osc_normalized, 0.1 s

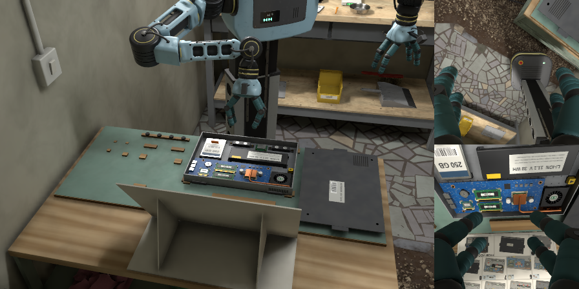R 399 -240 183, 31 -20 -93, 56 83 1, 55, tips 18 -36 131, 19 35 131, -19 35 131, -19 -35 131. L 413 267 289, 0 1 -100, 0 -100 -1, 112, tips 19 66 131, 19 -66 131, -19 -66 131, -19 66 131. Base. Camera 1409 -652 925, -76 24 -60, 33 95 -3

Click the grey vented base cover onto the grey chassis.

[0.000, 0.000, 0.000, 0.000, 0.000, 0.000, 0.02, 0.000, 0.000, 0.000, 0.000, 0.000, 0.000, 0.000, 0.000, 0.000, 0.000, 0.000, 0.000, 0.002, 0.000, -0.001, 0.000, 0.000, 0.000, -1.00, 0.000, 0.000, 0.000, 0.000, 0.000, 0.000, 0.000, 0.000, 0.000, 0.000, 0.000, 0.000, 0.081, 0.142, -0.032]
